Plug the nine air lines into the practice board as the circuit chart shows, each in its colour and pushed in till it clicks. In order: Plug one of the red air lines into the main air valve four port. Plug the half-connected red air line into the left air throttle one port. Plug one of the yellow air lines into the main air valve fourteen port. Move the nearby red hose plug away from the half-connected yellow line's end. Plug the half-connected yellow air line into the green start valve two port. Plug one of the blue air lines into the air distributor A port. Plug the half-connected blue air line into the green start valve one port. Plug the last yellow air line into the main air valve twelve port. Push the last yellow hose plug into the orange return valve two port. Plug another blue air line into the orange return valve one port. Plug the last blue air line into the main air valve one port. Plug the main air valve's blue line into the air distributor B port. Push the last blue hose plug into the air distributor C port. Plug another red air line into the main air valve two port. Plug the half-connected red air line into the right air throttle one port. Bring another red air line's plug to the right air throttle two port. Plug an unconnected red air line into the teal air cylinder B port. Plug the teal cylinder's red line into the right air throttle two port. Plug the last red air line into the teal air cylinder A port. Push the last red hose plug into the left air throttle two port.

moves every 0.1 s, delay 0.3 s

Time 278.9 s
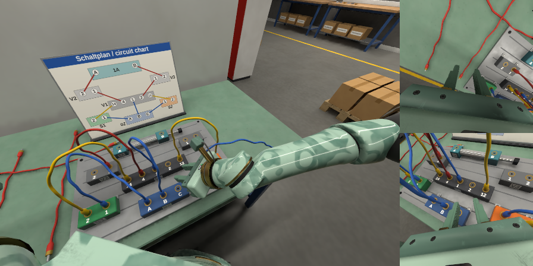C547 R483603303434567534547501588032e589544291 L378584279500600500572500569034e371533207 E512547

R513462488494492487500
R520464491493491485500
R526469497494491485500e500442475
R532476504495491486500e511474480
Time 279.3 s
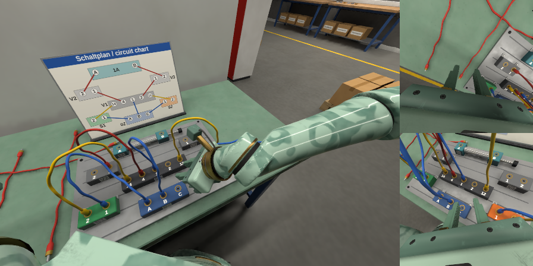C547 R487589299442578524538501592032e586518289 L378584279500600500572500569034e371533207 E512547

R538483509495491486500
R544491513495490485500
R547497516495490485500
R549500520496491485500
